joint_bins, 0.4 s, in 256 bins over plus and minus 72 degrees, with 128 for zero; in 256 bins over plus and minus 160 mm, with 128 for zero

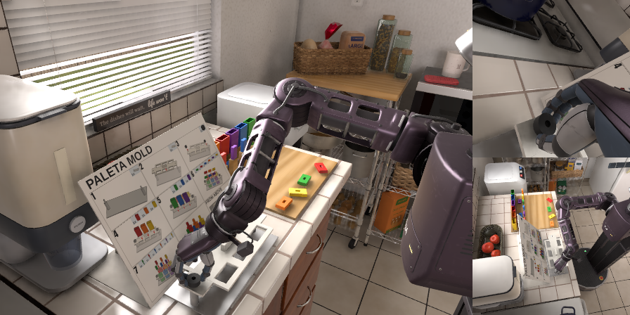R joints 101 13 -119 103 52 -53 88, 502 74 77, 0 0 -100, 92 39 0, 20, tips 12 23 104, 20 56 105, 5 55 104, -9 34 54, -18 33 48. Torso joints 729. Base. Camera 292 556 643, 23 -85 -48, -96 -28 3

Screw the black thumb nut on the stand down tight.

127 124 130 127 129 117 140 12 129 132 126 128 127 128 128 127 128 128 128 126 128 128 126 128 128 128 128
